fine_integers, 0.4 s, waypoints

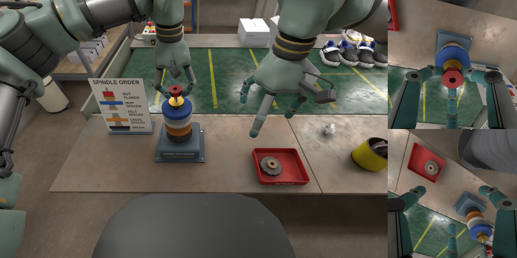R 391 -166 1095, 0 0 -100, -1 100 0, 113, tips 0 -65 147, 56 32 147, -56 32 147. L 510 54 1073, 0 0 -100, -65 76 0, 37, tips 0 27 146, 23 -13 146, -23 -13 146. Base. Head 0 50. Camera 104 -1 1383, 64 0 -77, 0 -100 0
39077,-16589,109476,111,-31394,-20,11305,0,-6477,14677,5600,3209,14707,-5585,3178,14724,51012,5372,107264,-10826,29449,-4,3702,0,2671,14584,2289,-1310,14556,-2293,-1317,14551,0,0,0,-5,8733

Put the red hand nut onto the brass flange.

39130,-16595,109511,171,-31448,-9,11310,0,-6495,14674,5590,3172,14705,-5560,3174,14720,50917,5564,107126,-10826,29452,3,2214,0,1225,14032,438,-256,13723,-489,-252,13712,29,6,0,1,8708
